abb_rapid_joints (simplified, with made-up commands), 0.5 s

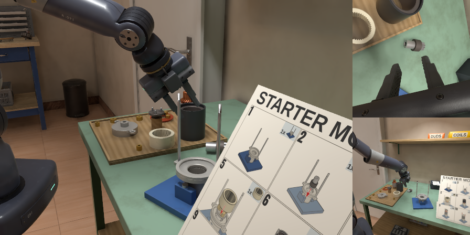R joints -4 16 96 25 41 54, 534 95 138, 46 31 -83, 77 33 55, 37. Torso joints 423. Camera 577 -656 394, -9 93 -35, 100 9 -1
MoveAbsJ [-3.8,15.9,95.8,25.2,41.2,53.6], v10, fine, tool0;
g_MoveTo 37.0;
Set_torso [422.9];

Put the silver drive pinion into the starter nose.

MoveAbsJ [-8.1,19.9,95.3,18.0,36.0,35.2], v80, fine, tool0;
